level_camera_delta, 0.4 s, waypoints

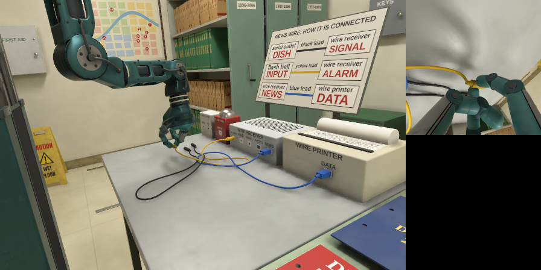R -116 253 804, -27 89 38, -52 -46 72, 19, tips 0 29 103, 12 7 151, -9 5 150. Base. Camera 298, -2 27 96, 100 8 0

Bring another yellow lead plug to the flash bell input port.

R527499530501553500485t500500500i488492493m512493492 B500500500
